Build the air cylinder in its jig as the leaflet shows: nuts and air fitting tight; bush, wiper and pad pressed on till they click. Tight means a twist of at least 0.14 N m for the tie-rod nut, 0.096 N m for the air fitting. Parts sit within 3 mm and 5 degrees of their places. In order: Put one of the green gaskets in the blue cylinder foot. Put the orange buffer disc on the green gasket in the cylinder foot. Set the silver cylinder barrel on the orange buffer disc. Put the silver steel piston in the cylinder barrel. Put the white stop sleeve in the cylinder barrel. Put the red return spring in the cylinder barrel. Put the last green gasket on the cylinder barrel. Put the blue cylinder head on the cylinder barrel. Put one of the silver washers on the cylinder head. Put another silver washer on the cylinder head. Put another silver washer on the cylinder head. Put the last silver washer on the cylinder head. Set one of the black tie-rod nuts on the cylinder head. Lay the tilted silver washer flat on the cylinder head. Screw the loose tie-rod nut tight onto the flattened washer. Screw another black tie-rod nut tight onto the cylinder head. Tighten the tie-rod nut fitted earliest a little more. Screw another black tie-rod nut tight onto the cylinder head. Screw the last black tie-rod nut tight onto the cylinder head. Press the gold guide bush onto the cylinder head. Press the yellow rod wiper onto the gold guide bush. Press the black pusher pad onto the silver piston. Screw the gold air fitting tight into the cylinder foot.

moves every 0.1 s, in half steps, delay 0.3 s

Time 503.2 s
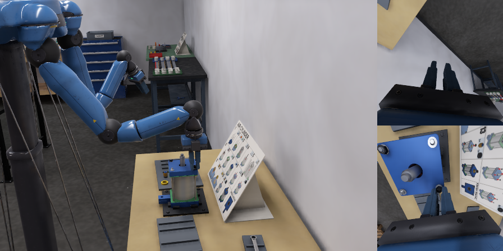C519 R498668607500600499600500504012e420626604 L437632778537586535432499573019e375640720

R493502507499604498500
R494502509499594498500
R497502507500558500500
R499502503500520500500
hold
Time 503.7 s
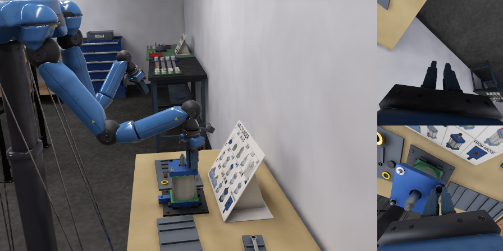C519 R496668608499600499552499415012e418627605 L437632778537586535432500573019e375640720

hold
R501498502
R501496502
hold
hold
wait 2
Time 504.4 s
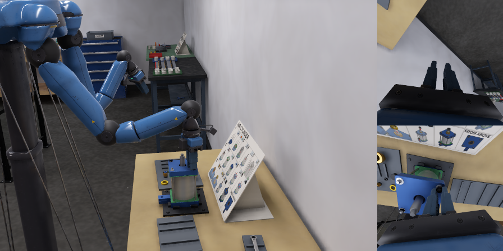C519 R496668609499600499544500410012e418627605 L437632778537586535432499573019e375640720

R498498501500500500514
R498500501500500500507
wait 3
R500500500
R503500501
R509498503
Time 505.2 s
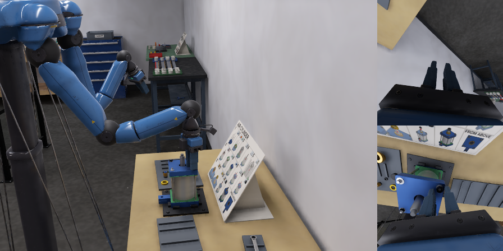C519 R496668609499600499545500410019e418627605 L437632778537586535432500573019e375640720

R513496506502492499500
R510498505502454499500
R504500502500414500500
R500498500500396500500
R499498498500392500500
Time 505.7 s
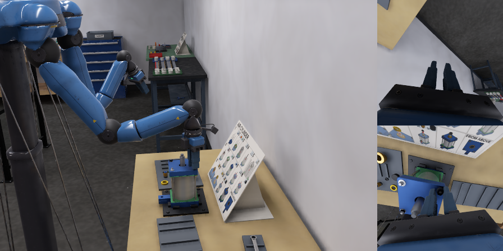C519 R498667610500600500558500418019e420626605 L437632778537586535432499573019e375640720

R499500498500392500500
R500500500500392500500
R500500500500392500500
R500500500500392500500
R500498500501392502500
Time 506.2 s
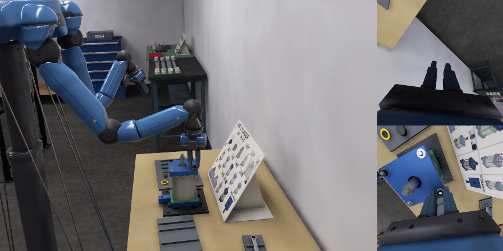C519 R498667610500600499600500495019e420626605 L437632778537586535432500573019e375640720

R500498500501392502500
R499500498500392500500
R499500498500394500500
R500498500500394500500
R500498500500392500500
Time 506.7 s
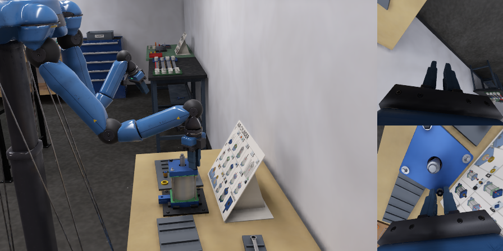C519 R498667610500600500546500589019e420626605 L437632778537586535432499573019e375640720

R498500501500392500500
R498500501498392501500
R500500500498392501500
R500500500500392500500
R500500500500392500500
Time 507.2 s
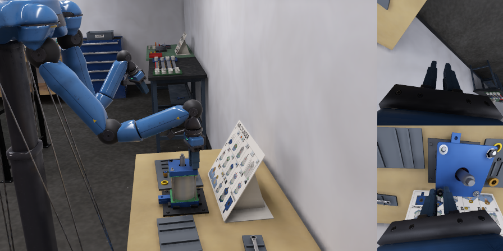C519 R498667610500600499448500586019e420626605 L437632778537586535432499573019e375640720

R500498500500392500500
R500498500500392500500
R500500500500392500500
R499500498500392500500
R499500498500400500500
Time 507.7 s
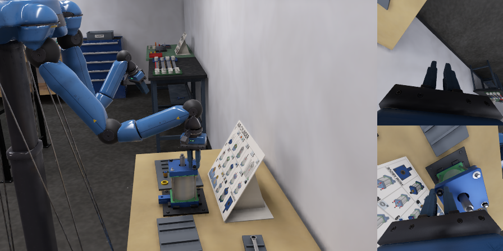C519 R498667610500600500400500499019e420626605 L437632778537586535432499573019e375640720

R500500500500438500500
hold
hold
R500498500500500500500
hold
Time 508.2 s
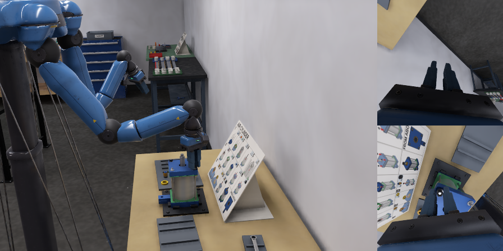C519 R498667610500600500423500436019e420626605 L437632778537586535432499573019e375640720

R500500500500500500490
hold
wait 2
R498498501500508500500
R498498501500546500495
R498498501500586500500
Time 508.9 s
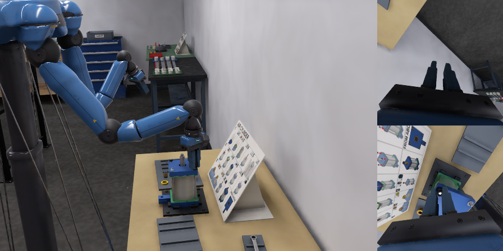C519 R498668610500600500423500436013e420626605 L437632778537586535432499573019e375640720

R498498501500604500500
R498498501500608500500
R500498500500608500500
R500498500500608500500
R500498500499608498500
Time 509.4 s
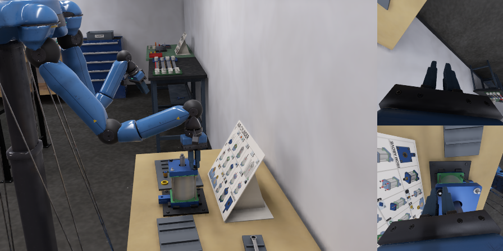C519 R498668610500600500401500485013e420626605 L437632778537586535432499573019e375640720

R500498500499608498500
R498498501500608500500
R498498501500608500500
R498498501500608500500
R500498500500608500500
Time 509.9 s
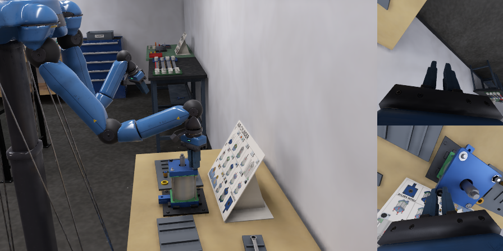C519 R498668610500600499437500577013e420626605 L437632778537586535432499573019e375640720

R500498500499608498500
R500498500499608498500
R500498500500608500500
R498498501500608500500
R498498501499608498500
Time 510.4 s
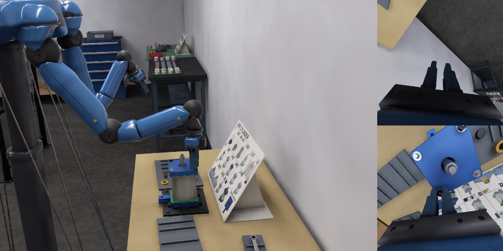C519 R498668610500600499534501594013e420626605 L437632778537586535432499573019e375640720

R498500501499608498500
R500500500502610499500
R500500500502608499500
R500500500499608498500
R500500500499608498500
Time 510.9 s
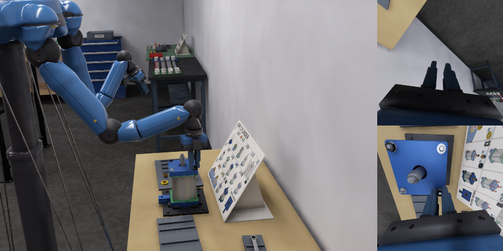C519 R498668610500600499598501519013e420626605 L437632778537586535432499573019e375640720

R498500501500608500500
R498500501500600500515
R498500501500562500506
R500500500500522500500
R499498498
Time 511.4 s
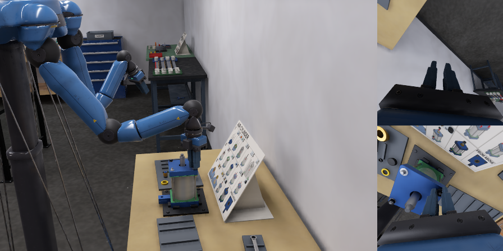C519 R498668610500600500567500425013e420626605 L437632778537586535432499573019e375640720

hold
hold
R500500500500492500500
R500500500500456500500
R500500500500416500500
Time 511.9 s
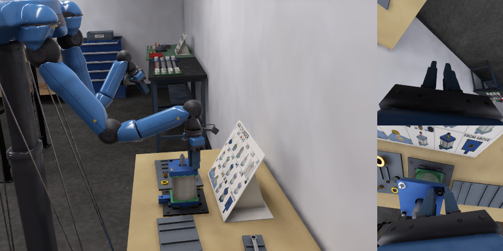C519 R498668610500600500543500410019e420626605 L437632778537586535432500573019e375640720

R500498500500398500500
R500498500500394500500
R500500500500394500500
R500500500500394500500
R500500500501394502500
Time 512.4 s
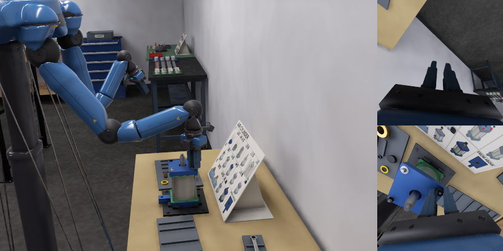C519 R498668610500600499588500453019e420626605 L437632778537586535432499573019e375640720

R500500500501396502500
R500498500500396500500
R498498501500394500500
R498500501500394500500
R500500500500394500500
